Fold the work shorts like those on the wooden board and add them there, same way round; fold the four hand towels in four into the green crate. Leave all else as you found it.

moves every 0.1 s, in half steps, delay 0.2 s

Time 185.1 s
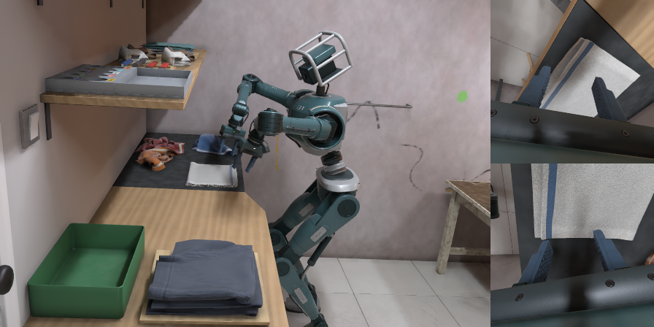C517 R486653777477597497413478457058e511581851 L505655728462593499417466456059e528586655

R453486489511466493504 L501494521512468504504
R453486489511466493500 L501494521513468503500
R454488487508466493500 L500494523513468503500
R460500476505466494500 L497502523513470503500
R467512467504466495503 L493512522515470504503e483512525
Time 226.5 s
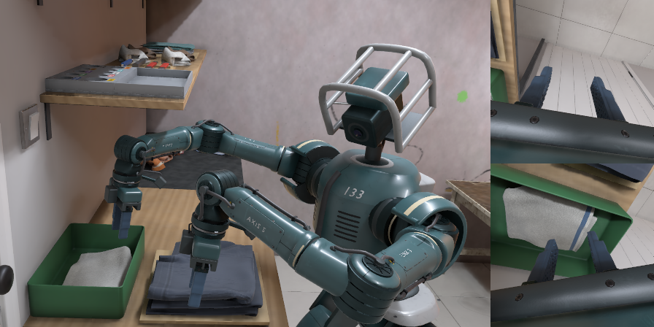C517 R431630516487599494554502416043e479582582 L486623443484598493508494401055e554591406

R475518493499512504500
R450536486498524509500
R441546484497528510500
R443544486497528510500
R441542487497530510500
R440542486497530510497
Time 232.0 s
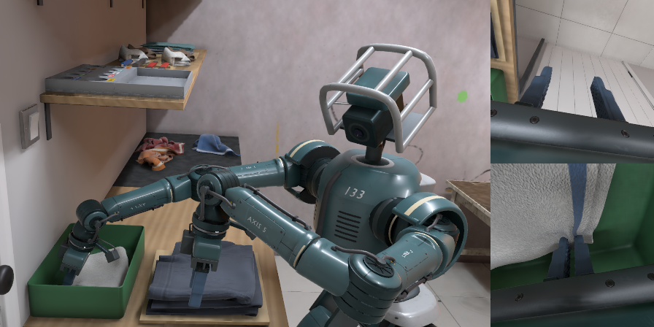C517 R398667509467594499504500400008e480605549 L486623442484598493508494401055e554591406

R538412507499500507500
R539414505499500507500
R526440503
R510476500
hold
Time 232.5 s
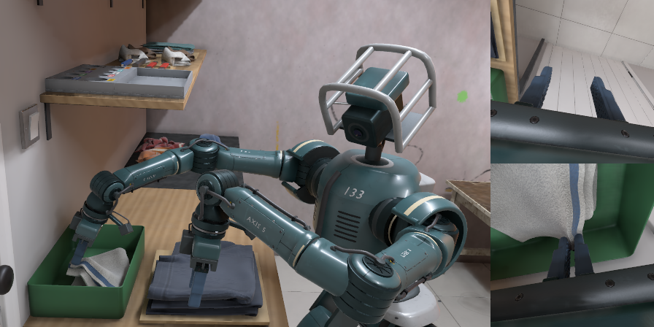C517 R406646510463593498504500400008e477591567 L486623442484598493508494401055e554591406

R500500500
hold
hold
hold
R511478496499500514500
R522454492498500529500
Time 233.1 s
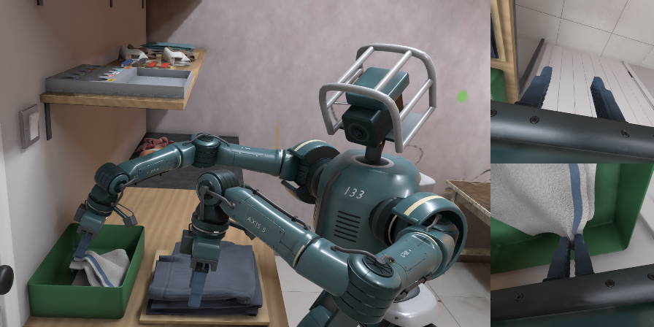C517 R407643510463593498504500400008e477589568 L486623442484598493508494401055e554591406

R529444489497500533500e509456540
R529448489498500532500e509462530
R529448489500500533500e510468526
R529446489500500533500
R541436486500498533500
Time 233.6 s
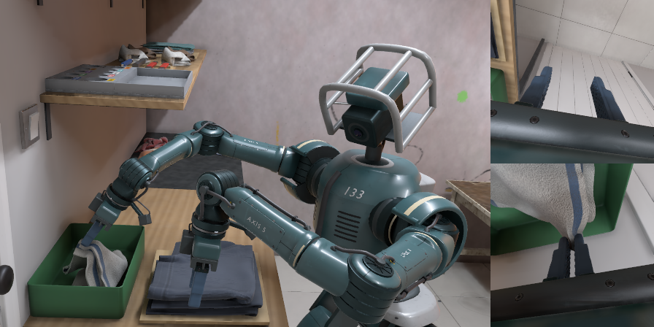C517 R413632508442582497504500400008e479581576 L486623442484598493508494401055e554591406

R555428482501498534500
R560424481501498534500
R562424480503498532500
R562426480503498532500
R560424478503496532500
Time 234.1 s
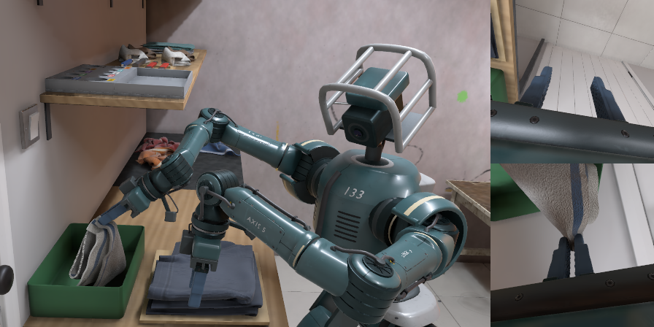C517 R425614504419559496506502400008e482572579 L486623442484598493508494401055e554591406

R556424483504496521500
R555426488507498508500
R554428489506500502500
R554426489506498502500
R553426488506498502500
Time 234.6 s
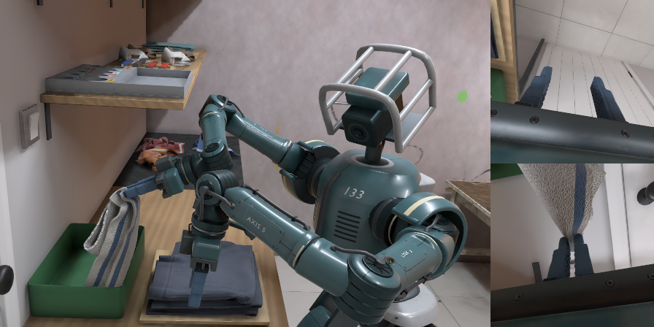C517 R441593499408540496507506400008e486562576 L486623442484598493508494401055e554591406

R553426488506498502500
R554426489505498504500
R556430490504498501500
R562448495507498488500e536458490
R571468500508496473500e545452497
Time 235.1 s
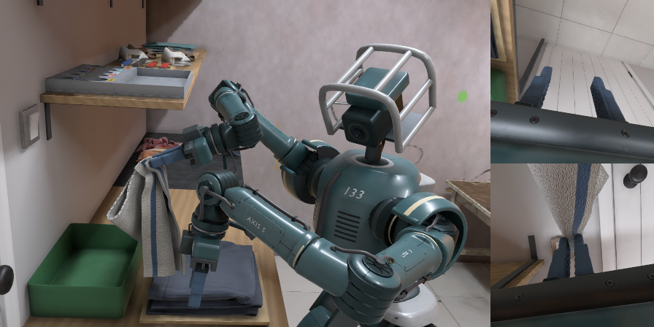C517 R457573496408538496509511401008e493551572 L486623442484598493508494401055e554591406

R579476503509496466500e552450502
R580478504507498465500e544460499
R580478504507498465500e531474493
R573478504506498467500e528478494
R543486503504498478500e521484496
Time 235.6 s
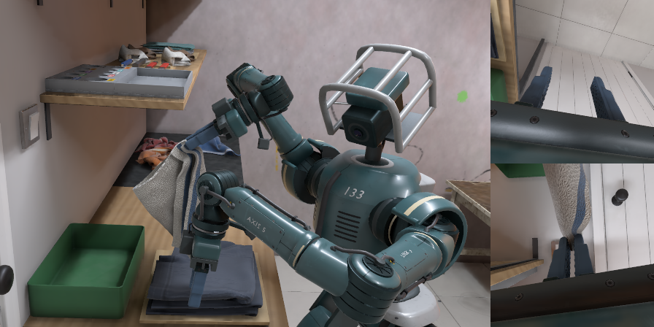C517 R477563496419558496515514402008e505539571 L486623443484598493508494401055e554591406

R514496501
hold
hold
R500500500
hold
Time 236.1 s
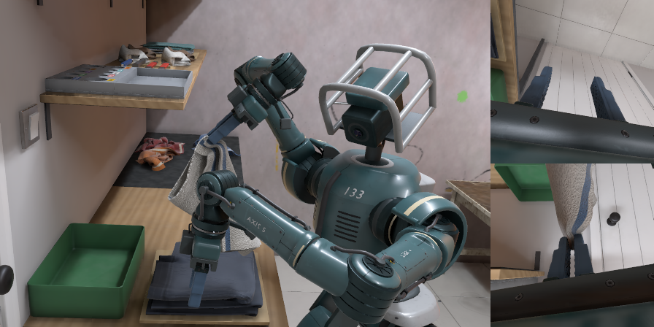C517 R487560496430571497519514403008e509536570 L486623442484598493508494401055e554591406

hold
hold
hold
hold
hold
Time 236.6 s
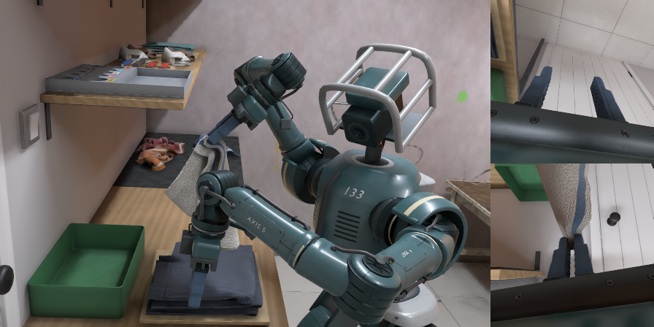C517 R487560496430571497519514403008e509536570 L486623442484598493508494401055e554591406

hold
B499498497
B496493492
B493487485
B490482479
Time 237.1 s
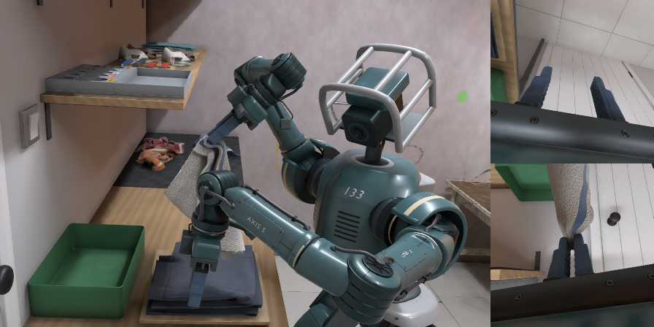C517 R487560497430571497519515403008e509536570 L485623443484598493508494401055e554591406

B487477473
B485473468
B483470464
B481467461
B480466459
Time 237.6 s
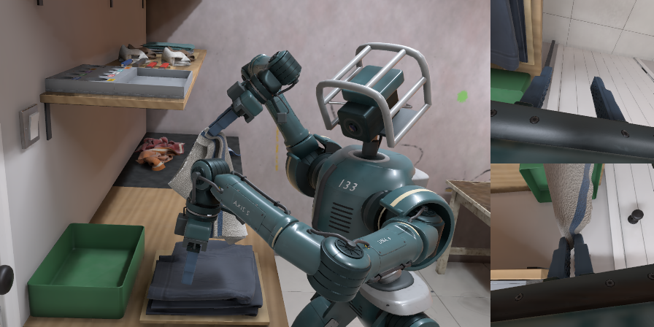C517 R486560518430571503510515402008e514536589 L480623464484598494500494400055e545591422

B479465459
B480466459
B481467460
B482469462
B483471466
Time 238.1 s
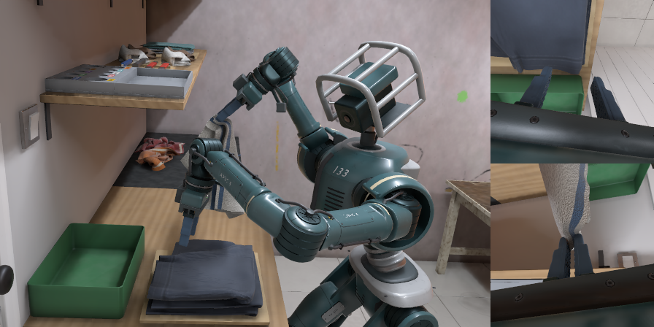C517 R489560555431571514495514401008e528536621 L475623503483598496484494401055e533591451

B486475471
B489480477
B492485482
B495491488
B498496495
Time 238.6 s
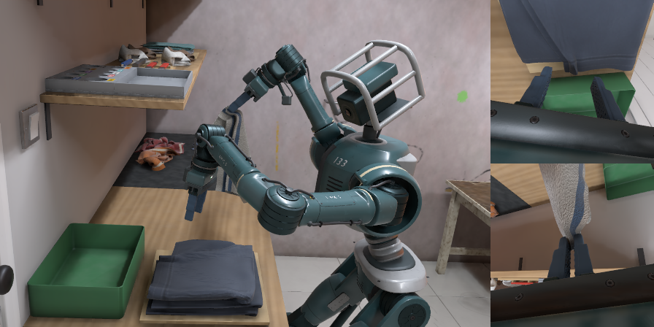C517 R496560584433571522483514402008e543536645 L476623535483598498472494404055e526591476

hold
B500498501
B500496500
B500493500
B500491500
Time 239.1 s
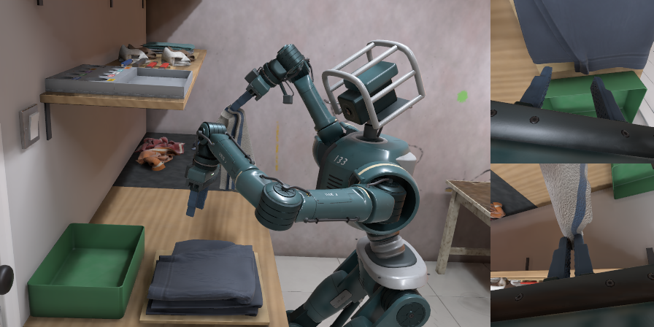C517 R497560589434571523481515403008e545536649 L476623539483598499470494405055e525591480

B499489500
B499488500
B500486500
B500485500
B500483500
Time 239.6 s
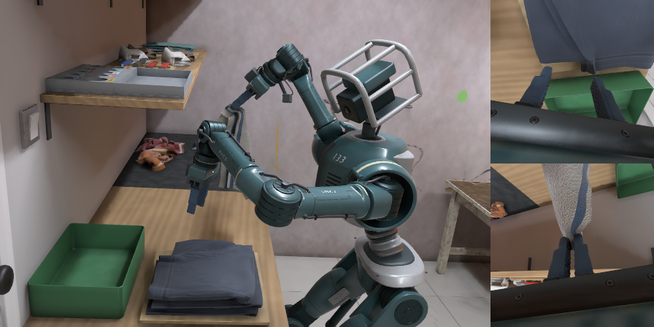C517 R497560594433571523481515403008e545536654 L476623545483598499470494405055e525591485

B500481500
B500479500
B500478500
B500476500
B500475500
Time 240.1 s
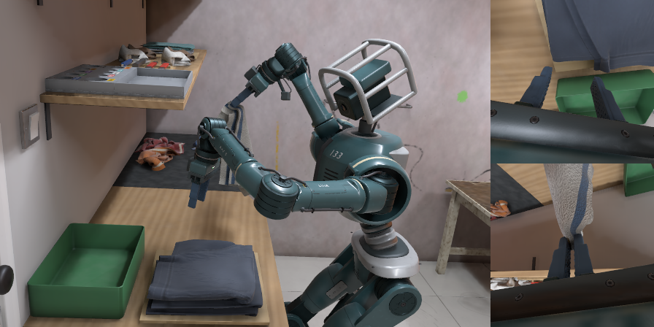C517 R496560604434571523481515403008e545536664 L475623554483598499470494405055e525591495

B500473500
B500472500
B499471500
B499469500
B500468501
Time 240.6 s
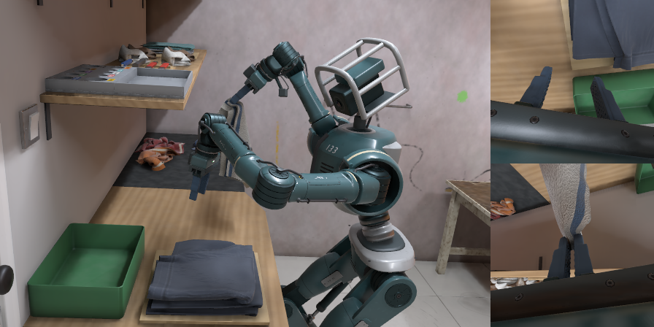C517 R496560618434571523481515403008e544536678 L474623569483598499470494405055e524591509

B500467501
B500466500
B500464500
B500464500
B500463500
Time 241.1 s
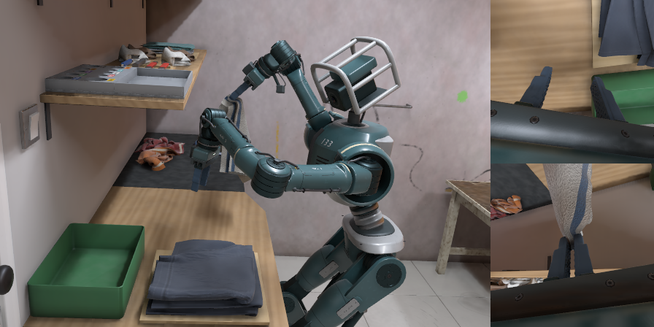C517 R495560635433571523481515403008e543536696 L474623586483598499471494405055e523591527

B500463500
B499462500
B499461500
B500460501
B500460501
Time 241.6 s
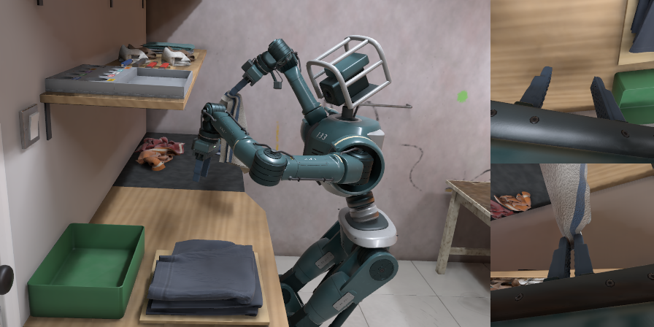C517 R494560656433571523481515403008e542536716 L473623606483598499471494405055e522591547

B500460500
B500460500
B500459500
B500459500
B499460500
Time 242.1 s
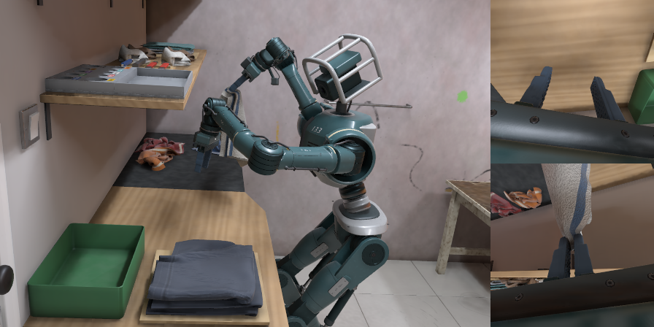C517 R493560678433571523482515403008e541536738 L472623628483598499471494405055e521591569

B499460500
B500460500
B500460501
B500460501
B500461500
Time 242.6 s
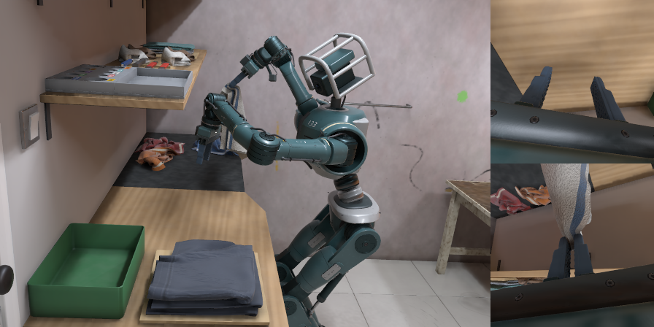C517 R492560700433571523482515403008e540536760 L471623650483598499471494405055e520591591

B500462500
B500462500
B499463500
B499464500
B500465500
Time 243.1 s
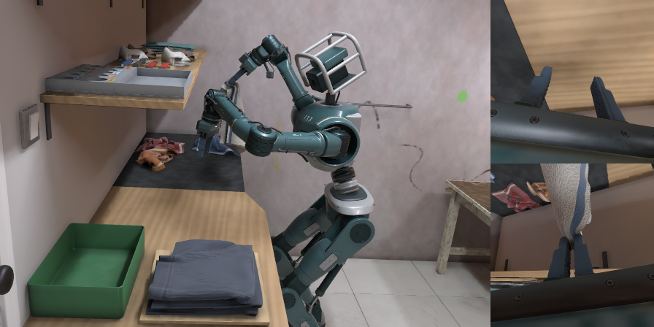C517 R490560721433571523482515403008e538536781 L469623672483598499471494405055e519591612

B500466500
B500467501
B500468501
B500469500
B500470500
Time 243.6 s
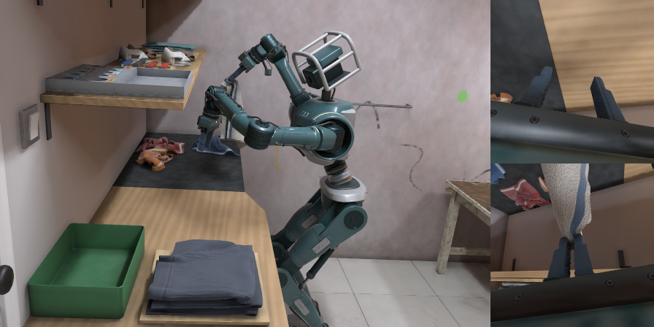C517 R489560740433571523482515403008e537536800 L468623691483598499471494405055e518591631

B500471500
B500473500
B499475500
B499476500
B500478500
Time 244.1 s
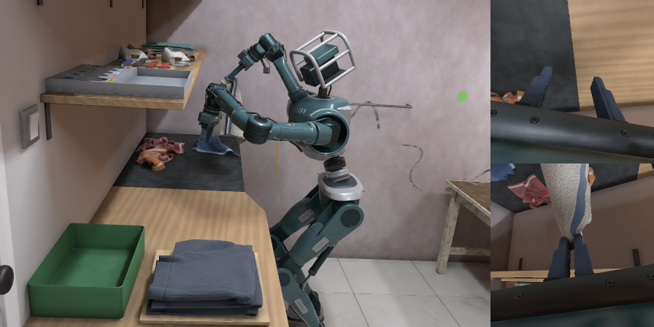C517 R489560756433571523482514403008e536536816 L468623707483598499471494405055e517591647

B500479500
B500481500
B500482500
B500484500
B500486500
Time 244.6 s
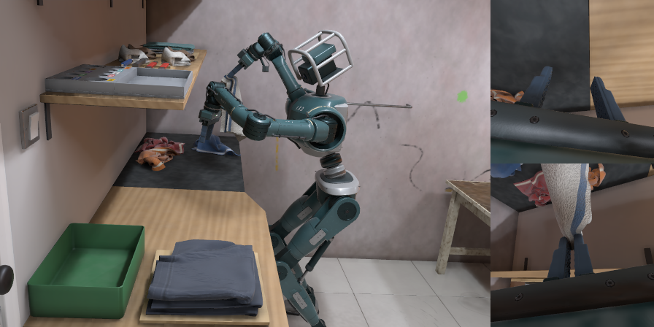C517 R488560768433571523482515403008e536536828 L467623719483598499471494405055e517591659

B500488500
B500490500
B500492500
B500494500
B500496501
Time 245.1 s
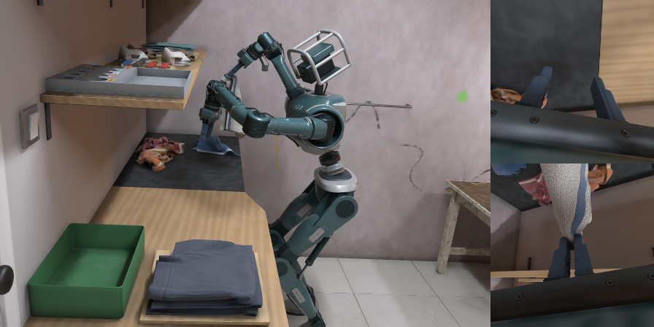C517 R488560776433571523482515403008e535536836 L467623726483598499471494405055e517591667

B500497501
hold
hold
hold
hold
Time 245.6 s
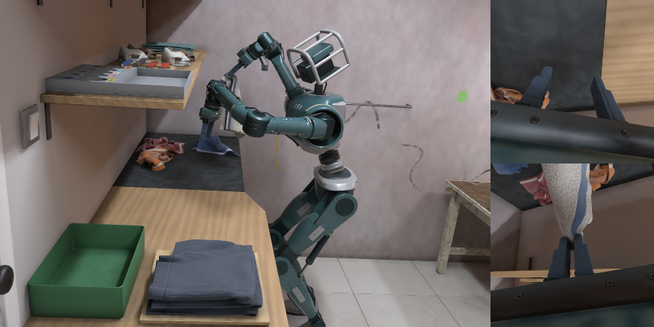C517 R487560778433571523482515403008e535536838 L467623728483598499471494404055e517591669

hold
hold
hold
hold
R502500501500490500500 L510494490509512502500
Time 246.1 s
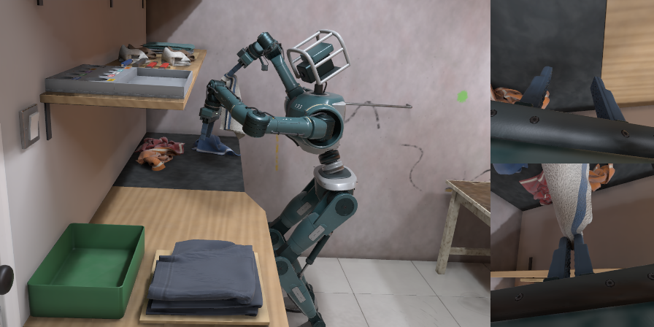C517 R487560777433571523482515403008e535536838 L467623728483598499471494404055e517591669

R504500501500478500500 L523490480516524505500
R507500501500474500500 L528488474521530506500
R507498501500474500500 L527488475519530505500
R504500501500472500500 L527488475519530505500
R504500501500472500500 L528486477519530505500
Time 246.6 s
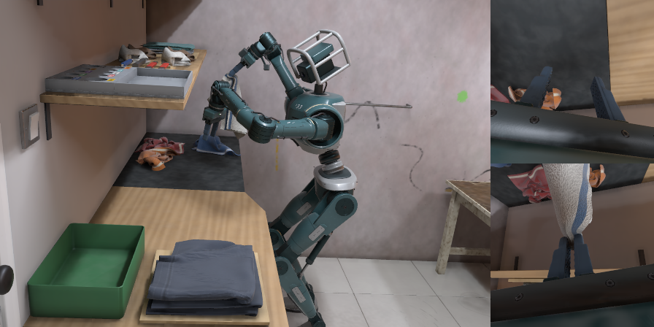C517 R488560778431571512497515401008e535537843 L471621724480597514455504411055e522593660

R506500502500474500500 L528486477519528505500
R506500502500474500500 L528488477519528505500
R506500502500472500500 L528486477519530505500
R507500501500472500500 L528486477520530503500
R509500502500474500500 L530486475520530503500
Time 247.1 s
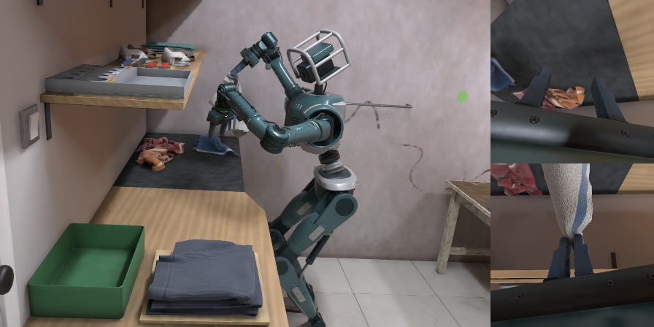C517 R490560778430571494522515404008e534542852 L479617717482592536432515429055e533598647

R507500501500474500500 L529488479521528506500
R506500502500474500500e502518527 L525490507521526509500
R504500501501476498500 L519494538524524511500
R503500502501476498500 L516494551526522513500
R504500501498478499500 L516494551525520514500
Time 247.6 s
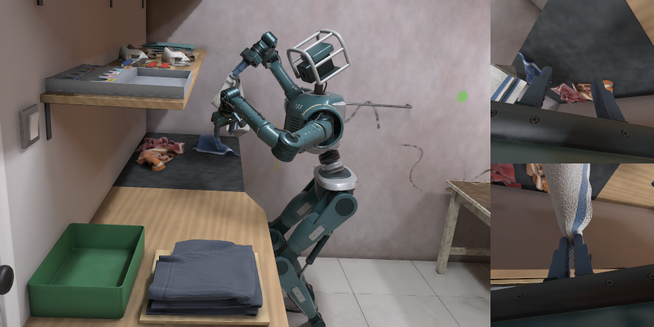C517 R492560778433571477546515412007e534548860 L486614715489581557414522453055e543603640

R504500501500478500500 L518494552525520514500e507520498
R504500501500476500500 L521494552526522513500e502516501
R504500501500476500500 L517494549526522513500
R503500502500478500500 L517494549527522514500
R506498502500478500500 L519492550526522515500
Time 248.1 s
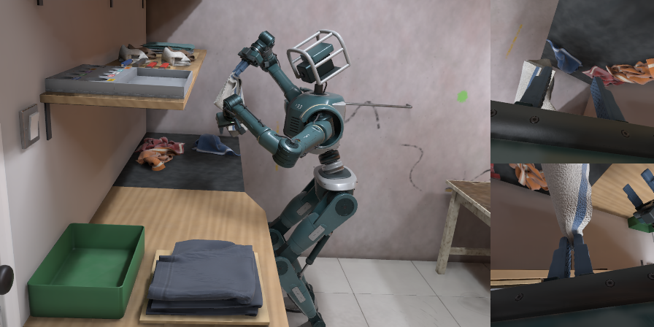C517 R493561779440571463564514424007e533554866 L491612729494564577405519477055e545608640

R506500502500476500500 L520492549525522514500
R506500502500476500500 L520494549526522513500
R504500501500478500500 L520494549526522513500
R504500501500478500500e500514513 L521494547525522514500
R506500502500478500500 L520492543525520514500
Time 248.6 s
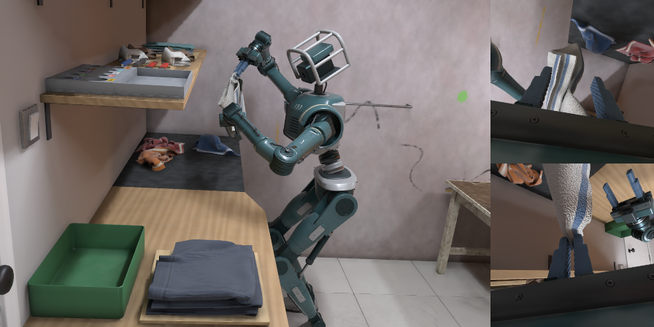C517 R494560779449571451578515440007e532559870 L497610742505543590400509501055e542617643

R504500501500486500500 L512496527517512508500
hold
hold
hold
hold
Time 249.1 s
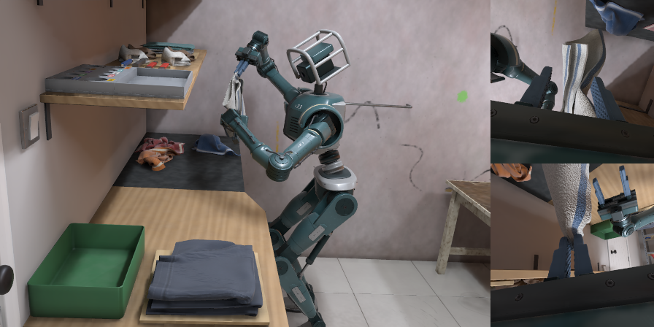C517 R495560779456571445585515450007e532562872 L500609750513530594401500514055e540624648

L500500500
hold
hold
hold
hold
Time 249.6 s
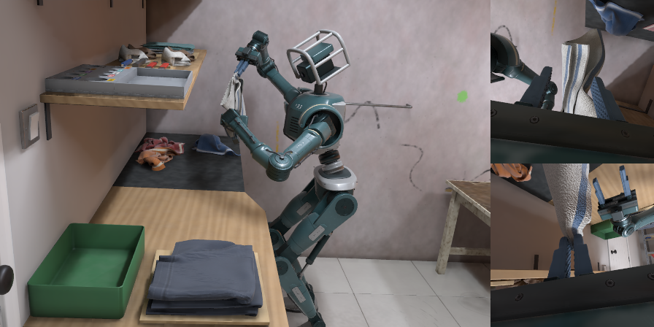C517 R495560779456571445585515450007e532562872 L500609750513530594401500513055e540624648

hold
hold
hold
hold
hold
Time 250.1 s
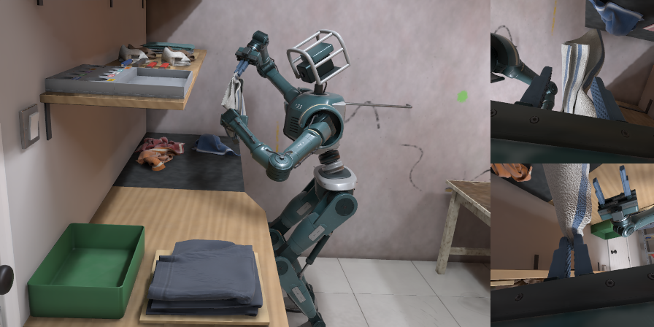C517 R495560779456571445585515450007e532562872 L500609750513531594401500513055e540624648

hold
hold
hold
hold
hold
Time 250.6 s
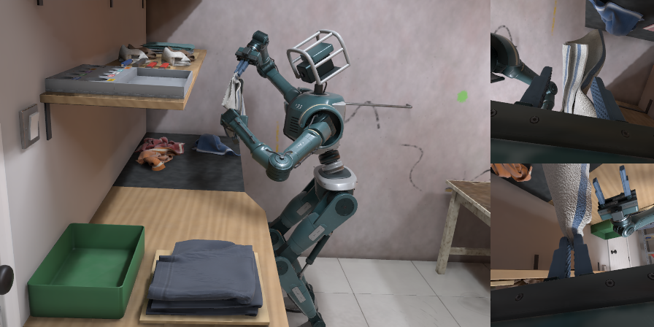C517 R495560779456571445585515450007e532562872 L500609750513531594401500513055e540624648

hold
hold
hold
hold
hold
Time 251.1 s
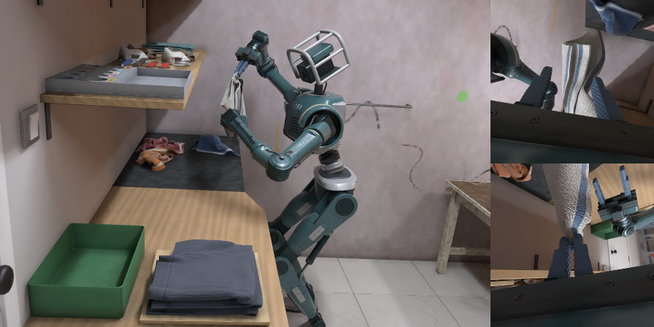C517 R495560779456571445585515450007e532562872 L500609750513531594401500513055e540624648

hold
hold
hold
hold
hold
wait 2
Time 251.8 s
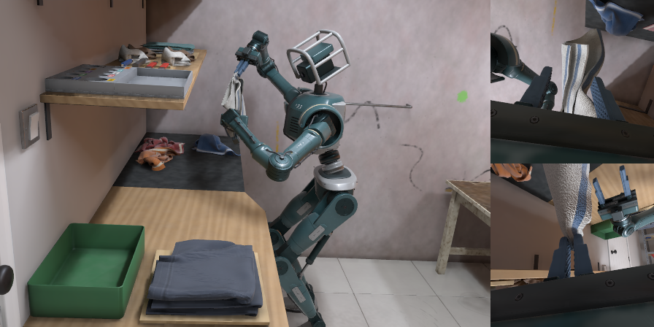C517 R495560779456571445585515450007e532562872 L500609750513531594401500513055e540624648

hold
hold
L495508516510506497497
L491514531518514496500
R499500502 L488518534522516494500
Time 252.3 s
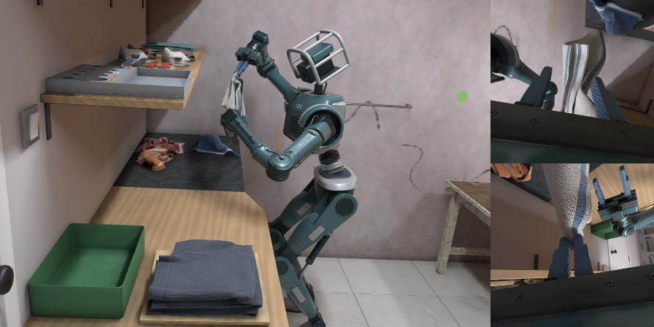C517 R495560779456571445585515450007e532562872 L500609750513530595401500514055e540624648

L488518534522516494497
L490516533522516494500
L490516533522516494500
L488518531522514494500e483532548
L490516533521514493500
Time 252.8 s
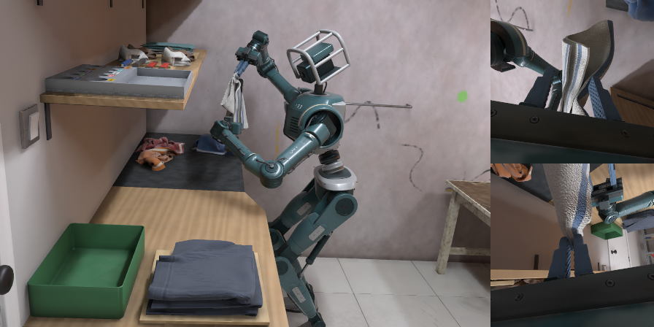C517 R495560780456571445585515450007e532562872 L497614759529509595404501529049e534635659

L501510534514510495500
L515504540507506498500
L520500539504504498500
L520500539504502498500
L519502538504502498500
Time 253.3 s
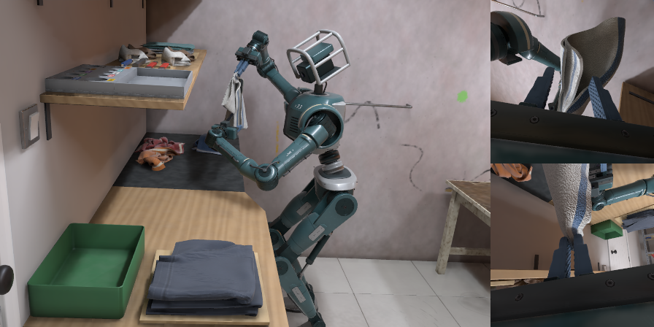C517 R495560780456571445585515450007e532562872 L497617769539495592408500539049e531642671

L520502539504504498500
L519502540504504498500
L517500536504502498500e495506519
L511500521
hold
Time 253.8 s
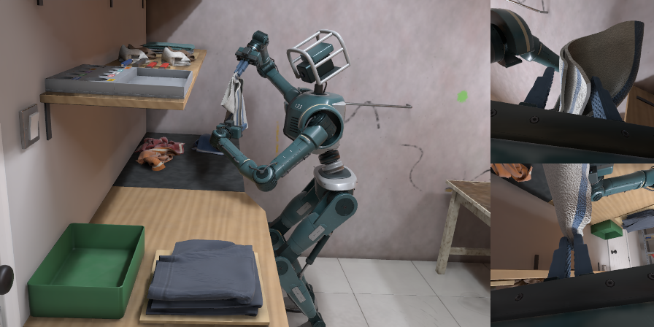C517 R495560780456571445585515450007e532562872 L503617780542490590409500542049e530646678

hold
hold
L500500500500500500460
L500500500500500500460
L500500500500500500460
L500500500500500500463
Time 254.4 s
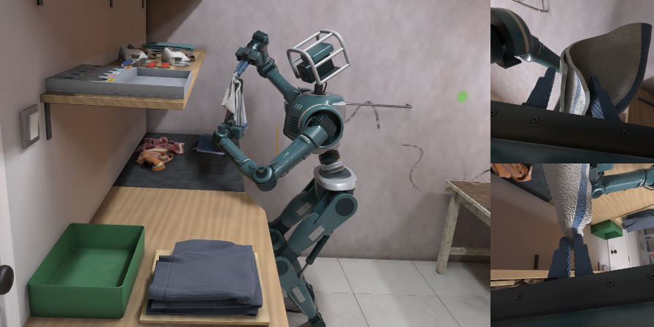C517 R495560780456571445585515450007e532562872 L504617781541489590409500542042e529646679

hold
hold
hold
hold
hold
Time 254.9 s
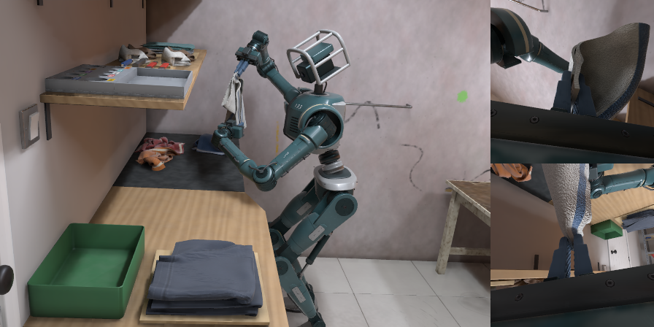C517 R495560780456571445585515450007e532562872 L504617781541489590409500542005e529646679

hold
hold
hold
hold
hold
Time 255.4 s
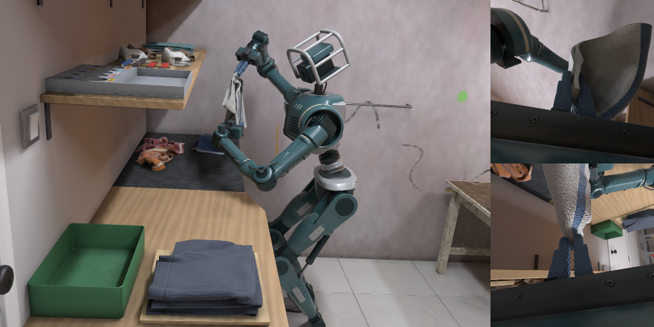C517 R495560780456571445585515450007e532562872 L504617781541489590409500542005e529646679

hold
hold
hold
hold
hold
